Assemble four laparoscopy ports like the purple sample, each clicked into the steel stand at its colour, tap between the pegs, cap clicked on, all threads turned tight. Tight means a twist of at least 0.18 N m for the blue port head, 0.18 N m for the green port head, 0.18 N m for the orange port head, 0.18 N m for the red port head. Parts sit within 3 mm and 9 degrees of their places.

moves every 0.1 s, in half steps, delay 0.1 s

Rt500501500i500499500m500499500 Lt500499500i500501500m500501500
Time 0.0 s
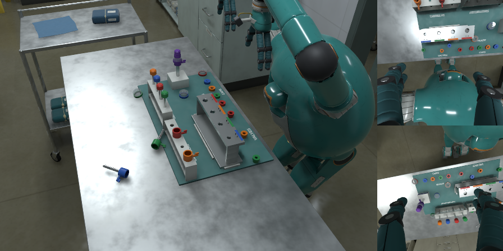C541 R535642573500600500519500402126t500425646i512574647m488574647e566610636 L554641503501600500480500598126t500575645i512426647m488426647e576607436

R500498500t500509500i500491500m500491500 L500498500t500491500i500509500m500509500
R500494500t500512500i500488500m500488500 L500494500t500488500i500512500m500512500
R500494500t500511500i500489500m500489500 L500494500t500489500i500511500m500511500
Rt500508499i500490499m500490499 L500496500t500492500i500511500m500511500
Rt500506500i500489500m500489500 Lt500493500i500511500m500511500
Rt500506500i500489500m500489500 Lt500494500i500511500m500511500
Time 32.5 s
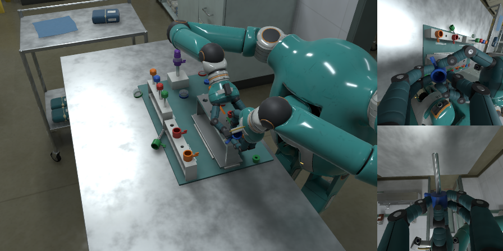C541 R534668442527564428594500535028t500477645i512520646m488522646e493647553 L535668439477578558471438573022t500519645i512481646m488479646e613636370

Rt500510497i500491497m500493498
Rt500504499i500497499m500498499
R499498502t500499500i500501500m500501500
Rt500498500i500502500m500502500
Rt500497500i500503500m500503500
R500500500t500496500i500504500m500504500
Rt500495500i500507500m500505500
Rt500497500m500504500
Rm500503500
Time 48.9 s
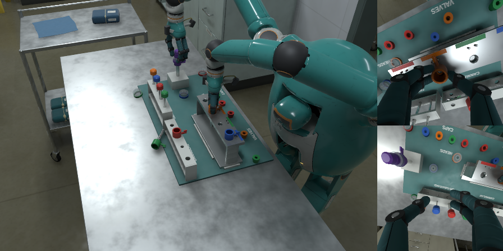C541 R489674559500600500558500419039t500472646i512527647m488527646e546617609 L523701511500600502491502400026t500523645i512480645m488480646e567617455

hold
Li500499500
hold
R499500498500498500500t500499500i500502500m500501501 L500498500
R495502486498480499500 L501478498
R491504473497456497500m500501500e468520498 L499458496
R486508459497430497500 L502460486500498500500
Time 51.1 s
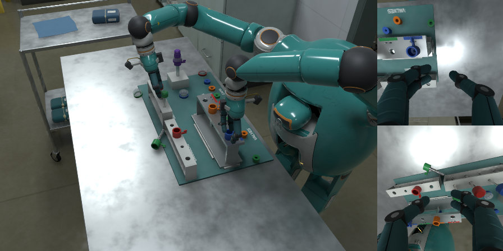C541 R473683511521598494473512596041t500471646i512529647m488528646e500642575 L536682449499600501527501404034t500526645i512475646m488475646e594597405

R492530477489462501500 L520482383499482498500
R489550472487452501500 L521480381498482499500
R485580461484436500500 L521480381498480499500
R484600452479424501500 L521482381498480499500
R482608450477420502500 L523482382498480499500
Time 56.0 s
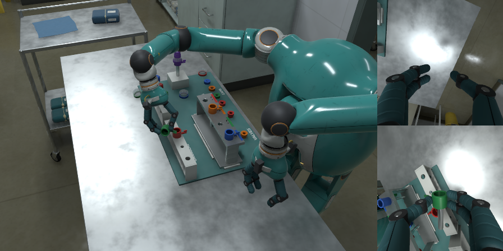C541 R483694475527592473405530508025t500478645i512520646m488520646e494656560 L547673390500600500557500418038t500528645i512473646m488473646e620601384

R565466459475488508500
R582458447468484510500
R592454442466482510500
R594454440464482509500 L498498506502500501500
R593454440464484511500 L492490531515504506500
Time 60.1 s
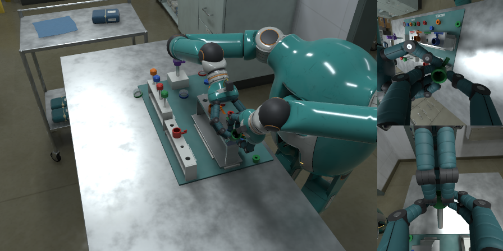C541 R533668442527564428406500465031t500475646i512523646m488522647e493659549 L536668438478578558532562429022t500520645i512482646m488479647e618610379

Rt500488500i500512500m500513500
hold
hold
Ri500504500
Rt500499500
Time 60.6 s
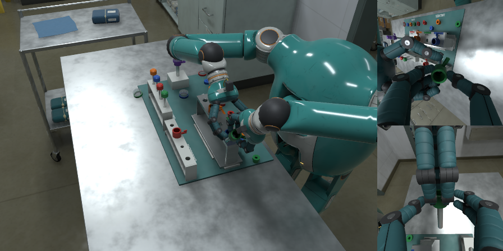C541 R533668442527564428406500465055t500464646i512535646m488535647e493659549 L536668438478578558532562429022t500520645i512482646m488479647e618610379

Rm500501500
R499496502
R493482519
R485466540
R478458560
R475458572503504497500t500504500i500496500m500496500
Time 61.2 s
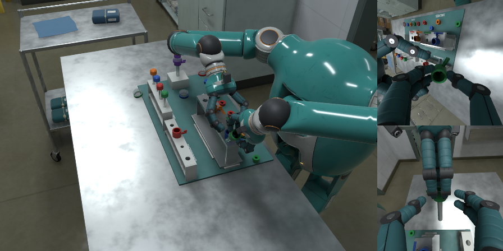C541 R530662450526564428406500465055t500463646i512535646m488535647e493655557 L536668438478578558532562429022t500520645i512482646m488479647e618610379

R475470570513526481500t500505500i500495500m500495500
R477484564526548463500t500505500m500495500 L499500502499504502500
R476498568536564451500t500505500i500495500m500495500 L498500506495518511500
R472504575541572447500t500501500i500499500m500499500 L499500512488538522500
R468508581541574445500t500505499i500496500m500496500 L498500522481560532500
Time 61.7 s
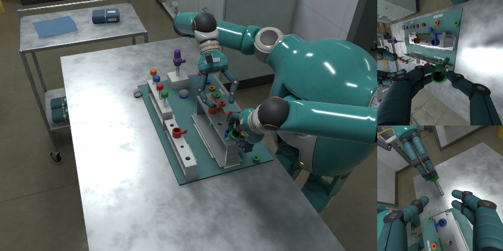C541 R523658469518574435407535514043t500470646i512529646m488529647e500644575 L536668439480579558516561423022t500520645i512482646m488479647e616611379

R468508583541574445500t500502500i500498500m500498500 L497502528477574541500
R468508583539576446500t500505499i500497500m500496499e544456559 L496502530475584547500t500479491m500519493
R468508581538580452500t500500501i500500501m500499500e549454556 L496500530473588549500t500476489i500517494m500522491
R468508581535584460500t500499500i500499500 L498500532472588551500t500474487i500519492m500524490
R470508581534588464500 L498500532472588551500t500472486i500520492m500525489
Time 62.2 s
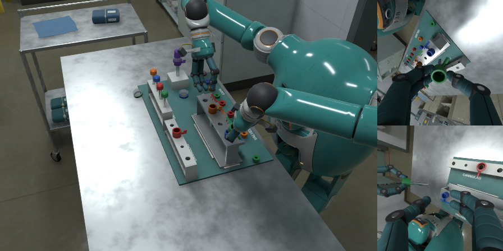C541 R514661492514586452465550579038t500472646i512527647m488527646e512633591 L535669447487585551435531431022t500520645i512482646m488480646e607615381

R470508583534590466500 L498500532472588551500e472504513
R468508581533590467500 L498500532473588549500t500473487e476500514
R468508581533590469500 L498500532476590545500e474506512
R468508581533590469500 L496500530479592542500e470512513
R468512581529594477500 L496504530480596536500
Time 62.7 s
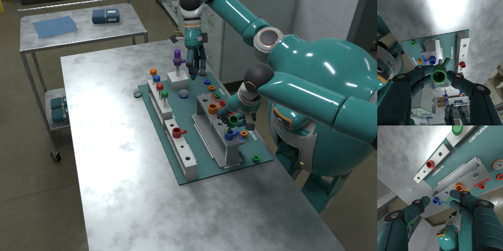C541 R506663514509595471551520583038t500471645i512527646m488527647e524626600 L535669455487590541401484504021t500519645i512482646m488480646e600617384

R468508581526596488500 L496498532479598534500
R470508583524598494500 L498500532479598532500
R470508581524598494500 L498500532480598530500
R471508577522594494500 L498502532480600530500
R471508571522586495500e520486503 L498502532480598530500e462506533
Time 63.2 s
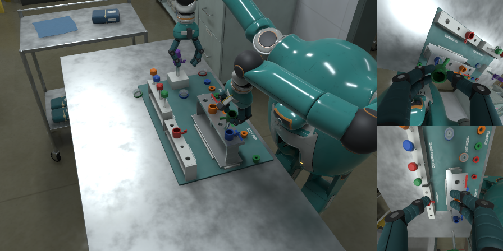C541 R497666536500599490599502513038t500471645i512527646m488527647e537618605 L534669463494594532452469582021t500519645i512482646m488480646e588621391

R476506558518570496500e510494501 L498500532480598530500e469502533
R483504541513550497500 L498500532480600530500e469502533
R490504522507528498500 L498502532483598526500e471506532
L498500531483596525500
L499500529482596520500
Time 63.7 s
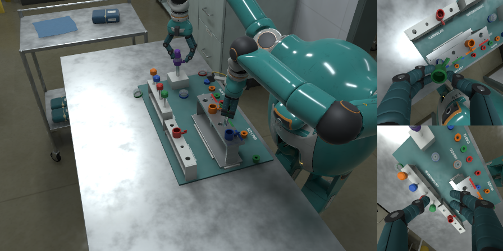C541 R493666546500600500596500474038t500471645i512527646m488527647e538617605 L533669472493598521543484589021t500519645i512482646m488480646e580622400

L499504529484592514500
L498502524487574509500
L499502518492554506500
L498504514492544506500t500476489i500517494m500524490
L500506515493544504500t500481493i500512496m500519493
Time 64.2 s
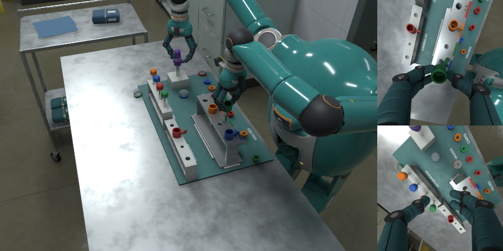C541 R493667546500600500597500474038t500471645i512527646m488527647e538617605 L533670477495599513589498546021t500519645i512482646m488480646e574625407

L499506520491562504500
L497506526491582504500
L497508528489596503500t500479491i500514495m500520492
L499510529487602503500t500476489i500516494m500522491
L499510527487600503500t500474488i500518493m500524490
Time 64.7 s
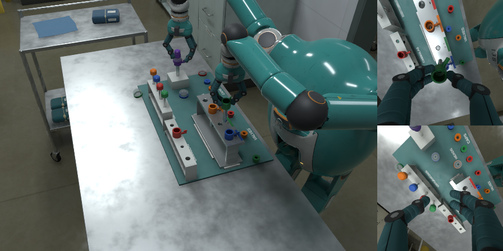C541 R493667546500600500597500474038t500471645i512527646m488527647e538617605 L532672484500600506596502472022t500520645i512482646m488480646e568628417

L498512522489590503500t500473486i500519492m500525489
L499526518493560502500
L501536513496530501500t500473487
L500526506t500476489i500517494m500524490
Lt500482493i500512496m500519493
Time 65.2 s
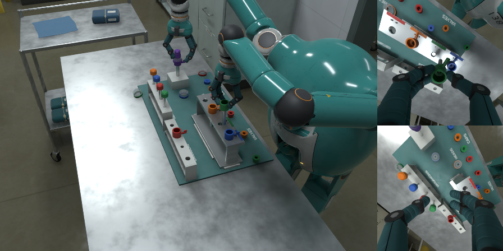C541 R493667546500600500597500474038t500471645i512527646m488527647e538617605 L532679488500600499572500431021t500519645i512482646m488479646e565632423

hold
Lm500519492
Lt500481492
hold
hold
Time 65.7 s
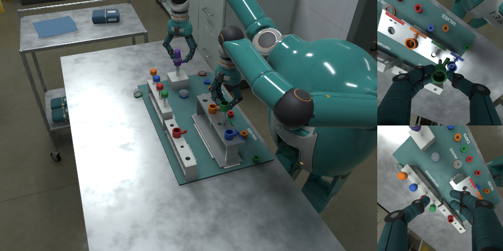C541 R493667546500600500597500474038t500471645i512527646m488527647e538617605 L532679488500600499573500431022t500520645i512482646m488480646e565632423

L496506514
L495512528501500502500
L493516533501500504500
L494516530500500506500
L498522516
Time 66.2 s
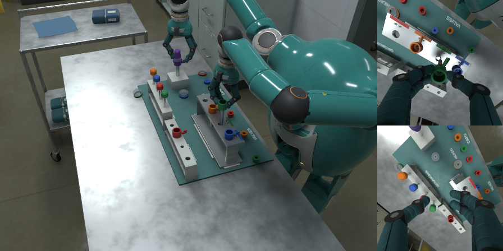C541 R493667546500600500597500474038t500471645i512527646m488527647e538617605 L531682494497600500573502431022t500520645i512482646m488480646e563633427

L498528506
L498520499
hold
hold
hold
L500526500
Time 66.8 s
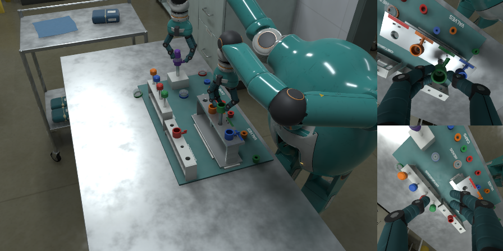C541 R493667546500600500597500474038t500471645i512527646m488527647e538617605 L531685494497600500573502431022t500520645i512482646m488480646e563635427

L500552500
R500500500 L500564500
L500560500
L499548502
L499536502
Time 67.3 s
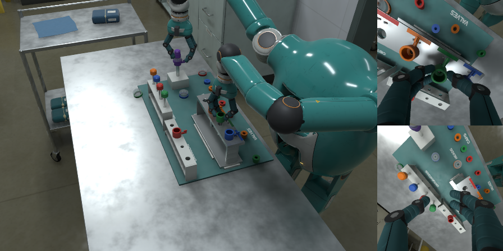C541 R493667546500600500597500474038t500471645i512527646m488527647e538617605 L531699494497600500573502431022t500520645i512482646m488480646e562643427

L498528499
L498532499t500477490i500514495m500520492
L498530499t500475488i500518493m500520493
L498522499t500472487i500519492m500522493
L497500497
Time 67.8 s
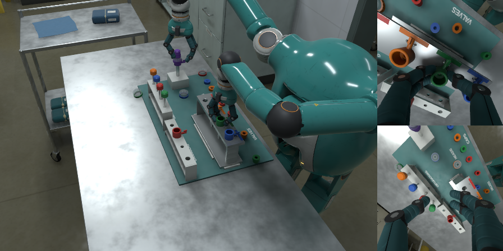C541 R494667546500600500597500474038t500471645i512527646m488527647e538617605 L531703495496600500573503431020t500520644i512485645m488480645e562644426

L497486497m500522492
L497486497m500523492
hold
L497488497
hold
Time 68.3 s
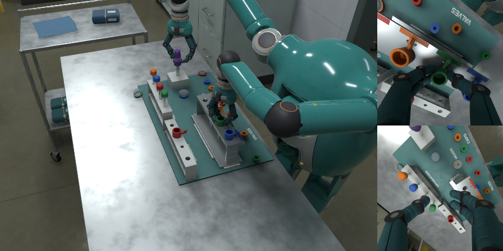C541 R493666546500600500597500474038t500471645i512527646m488527647e538617605 L531702495497600500572502431021t500520645i512484645m488480646e562644426

Lt500479490i500515494m500518493
L496494499500502500500t500493497i500505498m500506498
L497498497500504500500t500501500i500499500m500499500
L497500497t500502500i500498500m500498500
L497500497500502500500t500502500i500497500m500497500
Lt500503500i500496500m500496500
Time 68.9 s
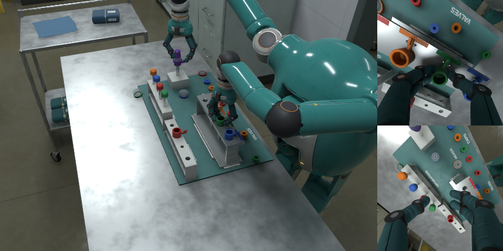C541 R494667546500600500597500474038t500471645i512527646m488527647e538617605 L531702495497600500571502430026t500523645i512482646m488477646e562644426

Lm500497500
Li500497500m500499500
Li500499500
L500494500t500501500i500497500
L501476498
L501460496t500501500i500497500
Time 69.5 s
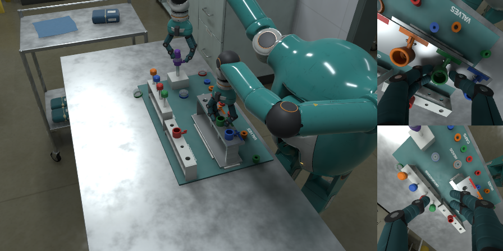C541 R493667546500600500597500474038t500471645i512527646m488527647e538617605 L531701494497600500571502430032t500525645i512477646m488475646e562643426

L503462488500496500500i500498501
L504474478500494500500
L505474456501488498500
L510468432501482498500e522478442
L511462410501474498500e533474424
